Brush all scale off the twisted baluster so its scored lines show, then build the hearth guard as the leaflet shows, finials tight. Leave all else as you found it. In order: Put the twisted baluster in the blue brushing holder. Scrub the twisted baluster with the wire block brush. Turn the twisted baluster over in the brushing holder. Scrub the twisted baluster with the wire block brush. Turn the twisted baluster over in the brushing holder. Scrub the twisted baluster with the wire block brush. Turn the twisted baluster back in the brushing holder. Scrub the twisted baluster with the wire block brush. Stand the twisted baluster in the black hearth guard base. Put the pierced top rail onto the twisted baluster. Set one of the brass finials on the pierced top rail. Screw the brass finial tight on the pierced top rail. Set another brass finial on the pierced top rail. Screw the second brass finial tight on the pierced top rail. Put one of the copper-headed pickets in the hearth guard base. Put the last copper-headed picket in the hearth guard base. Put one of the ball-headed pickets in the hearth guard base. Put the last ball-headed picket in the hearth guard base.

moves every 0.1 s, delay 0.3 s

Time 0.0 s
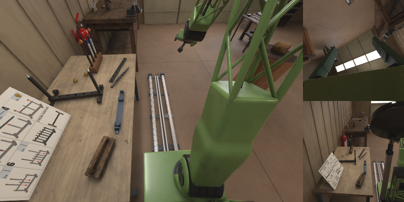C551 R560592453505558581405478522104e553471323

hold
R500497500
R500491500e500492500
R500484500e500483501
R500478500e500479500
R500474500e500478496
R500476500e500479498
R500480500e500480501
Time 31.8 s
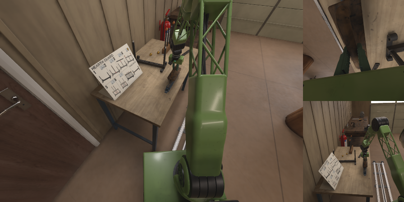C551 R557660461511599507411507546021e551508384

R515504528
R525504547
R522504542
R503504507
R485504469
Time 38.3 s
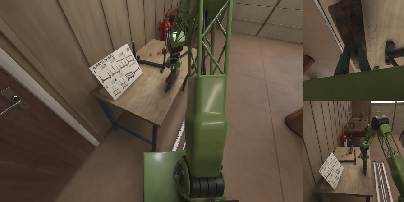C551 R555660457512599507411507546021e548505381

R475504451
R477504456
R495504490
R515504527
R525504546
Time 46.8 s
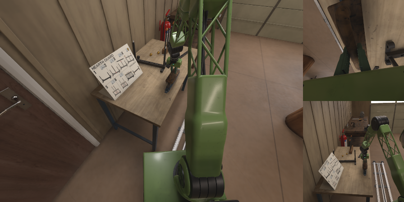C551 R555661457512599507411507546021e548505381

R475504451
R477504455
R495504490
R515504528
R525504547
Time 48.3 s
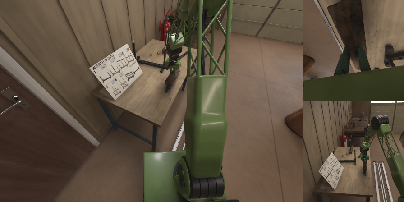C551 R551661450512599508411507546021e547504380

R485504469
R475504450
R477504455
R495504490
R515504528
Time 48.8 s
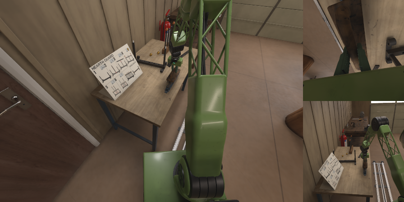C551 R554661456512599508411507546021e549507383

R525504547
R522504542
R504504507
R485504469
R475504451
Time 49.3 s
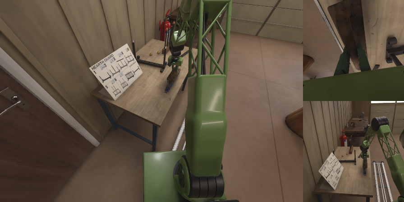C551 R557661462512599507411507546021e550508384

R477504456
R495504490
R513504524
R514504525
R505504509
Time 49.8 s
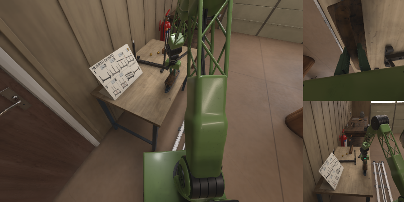C551 R550661448512599508411507546021e546503379

hold
R500504500
R500501498
R500489488500501501500
R499475475500503500500
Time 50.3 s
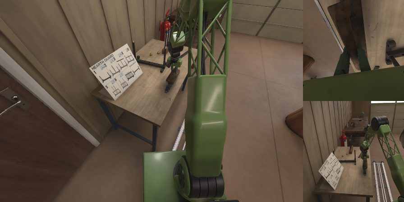C551 R554661456512599507411508546021e548506382

R497468460500504500500
R493475450500505500500
R485485450500506500500
R474493453499506500500
R462501458499505500500
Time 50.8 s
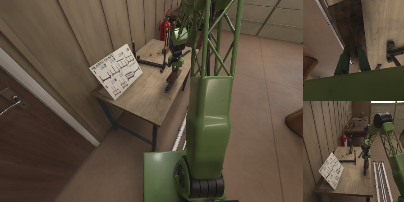C551 R554652443512599507414507550021e548498372

R454505461499505500500
R451509462499506500500
R451509463500506500500
R451509463500505500500
R454511464499505500500
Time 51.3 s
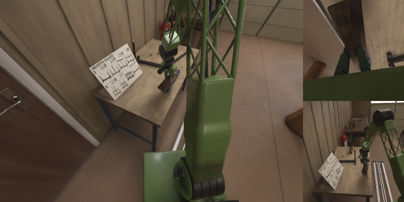C551 R538650421512599506419507558021e538488358

R466523474499506501500
R480536485500506501500
R491539493
R496532497
R500518499
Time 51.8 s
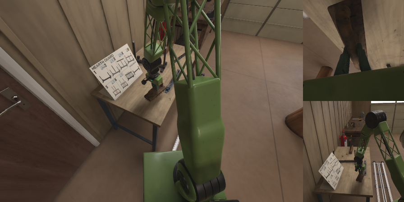C551 R513658403513599504426507567021e520490356

R500507500
R501501500
hold
R500501500
hold
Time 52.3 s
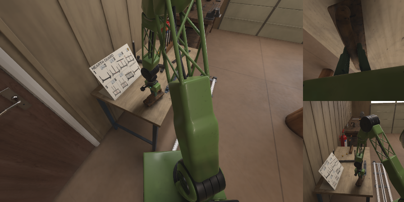C551 R511672401513599504428507569021e514499367

R500499500
hold
hold
hold
R500500500500500500519
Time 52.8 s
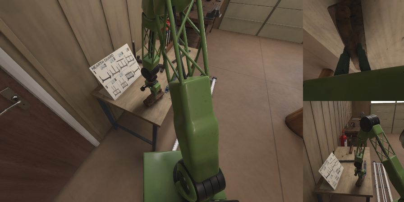C551 R511672401513599504428507569021e514499367

hold
hold
hold
hold
hold
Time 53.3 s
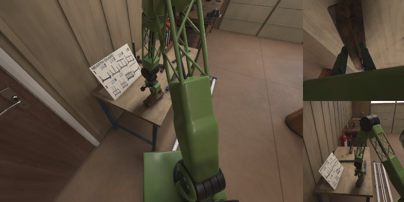C551 R511672401513599504428507569039e514499367

R498483499
R496465499500503499500
R498458498499514498500
R501464502498527496490
R508477511499534494500
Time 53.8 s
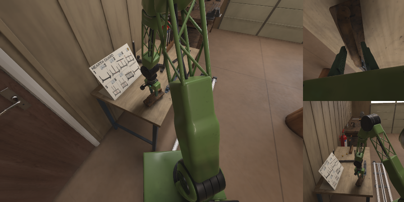C551 R510667400513599504428507569040e515497364

R515491521500536493500
R520502529500536492500
R522506532501536491500
R522508534502535490500
R522508534503535489500
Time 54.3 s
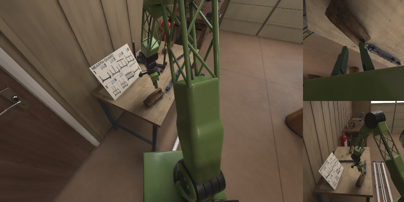C551 R515654407522597493477512597030e519490356

R522507533504534487500
R522507533504534486500
R522508533505534486500
R523507533506533485500
R522507533506532484500
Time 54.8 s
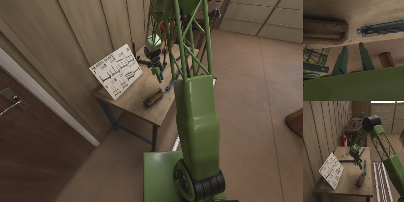C551 R527657425532592479546505589030e523502374

R522507533507532483500
R522507534508531482500
R522507533508530481500
R522507533509530480500
R521508532510529479500
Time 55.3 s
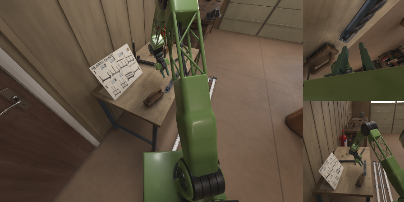C551 R538661442540585466585479549030e527517391

R517514525510528478500
R512523516510526479500
R509528503509521482500
R509528494506515486500
R505518494503508493500
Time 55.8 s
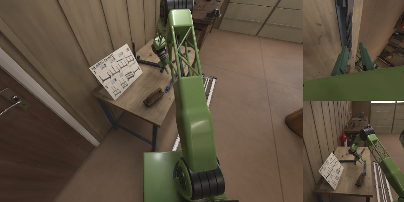C551 R550666459548575455581442491030e531537407

hold
R500499500501500500500
hold
hold
R508510492
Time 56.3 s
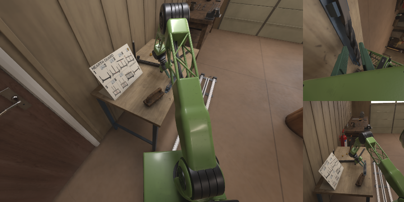C551 R553676459551569449563429467030e531547414

R515520486
R512516490
R504505497
R501501499
R501501500500499500470
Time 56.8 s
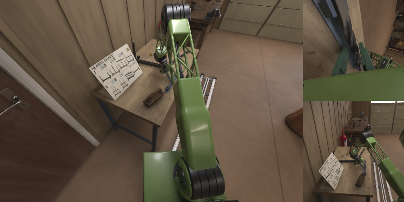C551 R557682455551569449563429467030e533548414

hold
hold
R499501500
hold
hold
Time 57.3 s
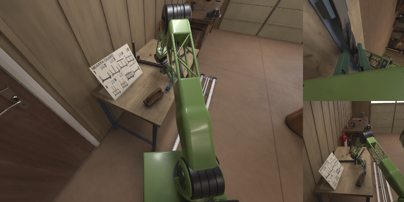C551 R558682455552569450563429467022e533548415

R499496500
R499492500501500501500
R499490500
R499492500501500502500
R499496501503500507500
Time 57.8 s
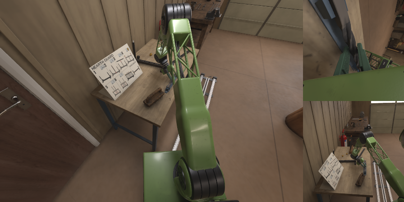C551 R558682454552569450563430467022e534548414

R498497502506500513500
R497499502508500516500
R497501501509500516500
R498500501509500516500
R497499502508500517500
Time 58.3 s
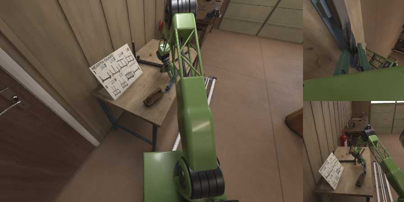C551 R557680455541580456572442463022e537541411

R497499502508500517500
R497500502508501516500
R498499501508501516500
R498499502509500517500
R498498502509500517500
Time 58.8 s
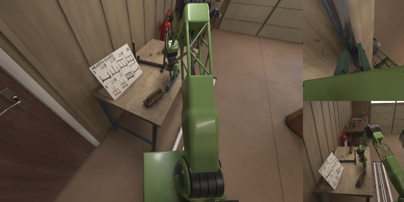C551 R555681456514594470586473456022e547531404

R497498502508500517500
R497499502508500516500
R498498502509500516500
R498497501509500517500
R498497501508500517500
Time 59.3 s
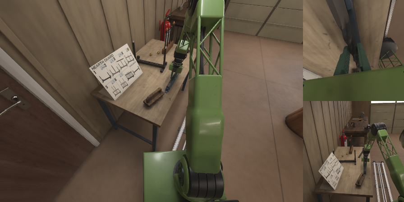C551 R554681457487598484589504454022e558525400

R498498501508500517500
R498497502508500516500
R499498501505501510500
hold
R500499500
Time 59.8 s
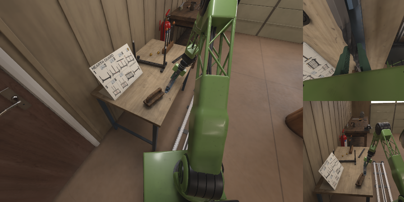C551 R552680457455589500581541458022e570525398

hold
hold
R500500500501500500500
R500501500501500501500
R498501500502500504500
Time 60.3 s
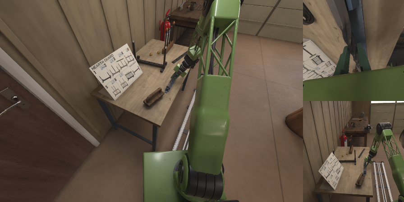C551 R552680458450587503578546459022e574526398

R497500501504500508500
R498500501505500511500
R499501501507500513500
R500501501508500514500
R500501501507500514500
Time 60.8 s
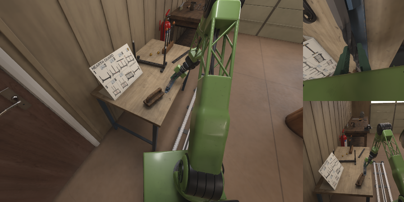C551 R551681458443582507574555461022e576527399

R501500500504500509500
R501499500
hold
hold
R500501500500500500510
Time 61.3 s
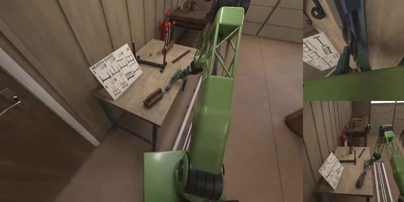C551 R551682458428568515561572468022e585534402

R500501500500500500508
hold
hold
hold
hold
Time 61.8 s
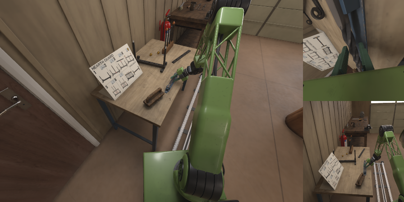C551 R551682459428568515561572468030e585534403

R509486492499501498500
R518472483498502495500
R515464472497503490500
R505467464494505486514
R495467458494505484500
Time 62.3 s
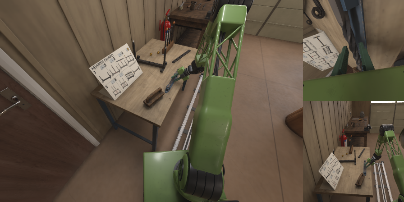C551 R552680457429569515562571467030e585532400

R490470457494506483500
R480477459494506483500
R470484462494506483500
R466492468494506484500
R467496473496505486500
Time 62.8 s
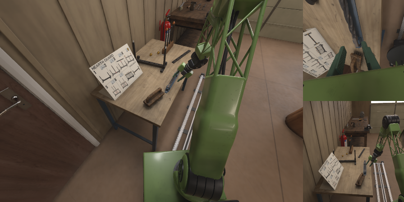C551 R553661435453587514574548454044e575505378

R469498477497505488500
R472498480497504490500
R477499484498503492500
R480499486498503493500
R481498486498503493500
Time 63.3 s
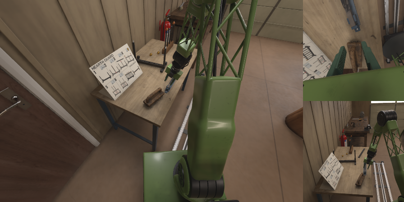C551 R535657419478597510578524443044e552492364

R481498486498503493500
R481498486498503493500
R481499486499503493500
R482499486499503493500
R481498486499503493500
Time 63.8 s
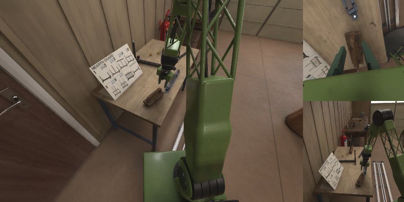C551 R525656412491599508578512438044e538489359

R481499486499504493500
R480505484498504492500
R480510485498503492500
R487508491499502495500
R496502497500501498500
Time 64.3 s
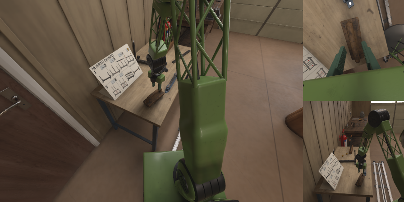C551 R514656403507600506574499433044e525487354

hold
hold
R503513501
R506525503
R505528503
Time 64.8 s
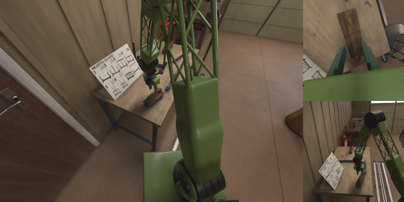C551 R509658400513599504572493431044e517489354

R504522500
R502514500
R501507501
R501501500
hold
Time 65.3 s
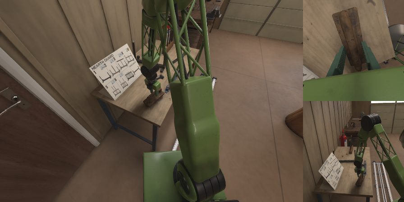C551 R511670401513599504572493431044e515497364

hold
R500500500500500500460
R500500500500500500460
R500500500500500500460
R500500500500500500466
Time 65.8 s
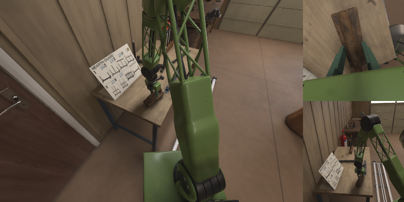C551 R511671401513599504572493431044e515498366

hold
hold
hold
hold
R500478500500499500500
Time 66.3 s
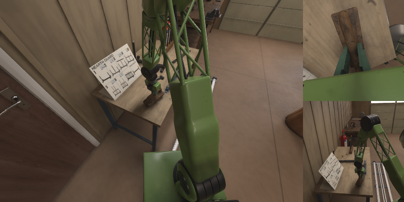C551 R511671401513599504572493431021e515498366

R502458503500498500500
R511456513500496501500
R521472529500494500500
R531486540500494500500
R536494546500494500500
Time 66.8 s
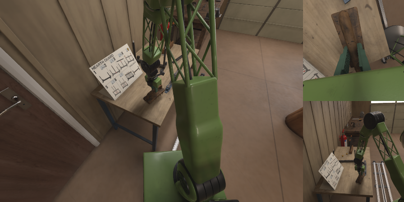C551 R512661402513599504573493432021e518492359

R538499550500493500500
R538499550501493500500
R539498550501494499500
R539498550501494499500
R538498551501494500500
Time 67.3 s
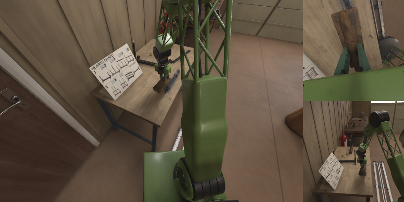C551 R531654426512599505582493443021e532492362

R537500547501494500500
R527509535501495499500
R516517521501497499500
R506513510
hold
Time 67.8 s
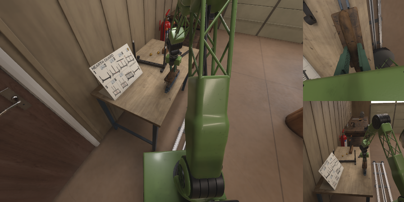C551 R552654452511599507588493453021e546500375

R499498499
hold
hold
R500501499
R502503503
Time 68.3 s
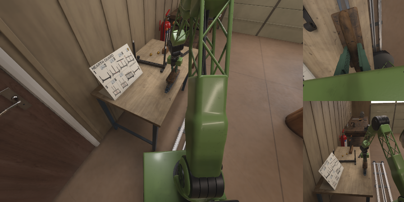C551 R554659456512599508588493454021e549504380

R511505521
R517505533
R503505507
R484505470
R475505451
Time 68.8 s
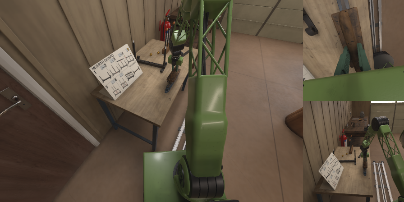C551 R557660462512599508588493454021e550507383

R478505456
R496505491
R515505528
R525505547
R523504542
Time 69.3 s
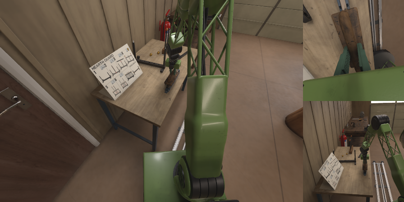C551 R550660449512599509588493454021e546502378

R504504508
R485504470
R475504451
R477504456
R495504491
